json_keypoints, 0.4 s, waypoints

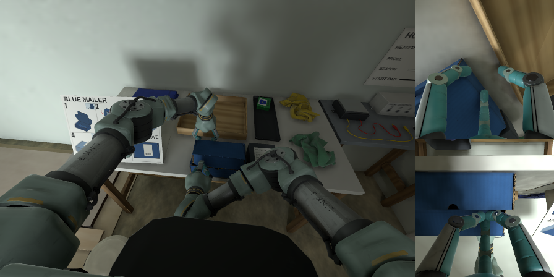R 487 73 87, 93 -2 -37, 20 86 46, 0, tips 0 -7 146, 7 5 146, -6 5 146. L 670 77 81, 21 1 -98, 98 0 21, 57, tips 0 36 147, 31 -19 146, -31 -19 147. Base. Head 6 48. Camera 105 10 691, 66 7 -75, 11 -99 0
{"right": {"points": [376.0, 74.7, 131.9, 485.2, 64.3, 82.4, 489.3, 81.6, 91.7], "thumb": [0.0, -6.9, 145.7], "index": [7.4, 4.6, 146.1], "middle": [-5.5, 4.7, 145.6]}, "left": {"points": [644.4, 76.2, 198.1, 707.7, 77.0, 89.1, 632.6, 77.4, 72.6], "thumb": [0.0, 36.2, 147.0], "index": [31.0, -18.7, 146.4], "middle": [-31.5, -19.2, 147.0]}, "base": [0.0, 0.0, 0.000], "head": [0.109, 0.838]}

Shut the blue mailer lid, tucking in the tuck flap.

{"right": {"points": [377.8, 74.6, 132.1, 487.1, 64.2, 82.7, 491.1, 81.4, 91.9], "thumb": [0.0, -4.0, 144.2], "index": [3.8, 3.1, 144.2], "middle": [-2.1, 3.3, 144.2]}, "left": {"points": [591.1, 65.2, 225.4, 654.7, 66.0, 116.5, 578.8, 66.6, 99.9], "thumb": [0.0, 36.0, 147.0], "index": [31.0, -17.7, 146.4], "middle": [-32.1, -21.8, 146.8]}, "base": [0.0, -0.1, 0.000], "head": [0.107, 0.838]}
